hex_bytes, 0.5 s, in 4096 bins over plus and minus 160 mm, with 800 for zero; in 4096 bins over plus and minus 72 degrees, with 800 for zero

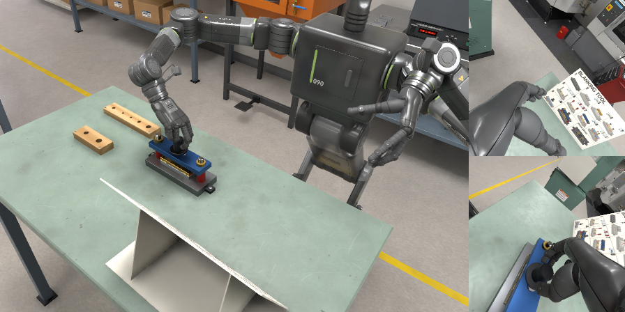R -137 684 902, 0 100 -1, 77 -1 -64, 36, tips 15 21 125, 24 72 126, 6 72 125, -10 40 66, -22 39 60. L 291 447 634, -88 47 -4, -25 -40 88, 96, tips 15 12 123, 21 -106 124, 4 -106 125, -13 -107 122, -28 -104 102. Base. Camera 816, 3 63 77, 100 -5 0

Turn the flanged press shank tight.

80A7FB7FF802804801BF28058538048007AD8008007CE8008008008008008008007FD8097FB800800800000800800800800800800800800800800800800800800800800800800
